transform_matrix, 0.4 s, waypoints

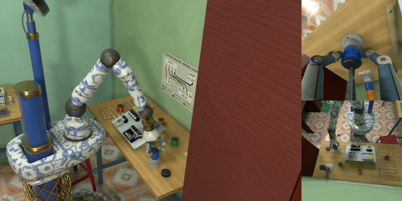R 363 -312 866, 16 -17 -97, 93 36 9, 48, tips 0 -33 147, 28 15 147, -27 15 146. Base. Camera -466 -1269 1862, 56 68 -47, 79 -61 4
matrix: -0.338 0.927 0.161 0.363 0.916 0.363 -0.169 -0.312 -0.215 0.091 -0.972 0.866; gripper: 0.048; thumb: 0.000 -0.033 0.147; index: 0.028 0.015 0.147; middle: -0.027 0.015 0.146
base: 0.000 0.000 0.000

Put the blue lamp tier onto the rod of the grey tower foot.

matrix: -0.338 0.927 0.162 0.363 0.916 0.363 -0.168 -0.312 -0.215 0.091 -0.972 0.866; gripper: 0.061; thumb: 0.000 -0.040 0.147; index: 0.034 0.020 0.147; middle: -0.034 0.019 0.146
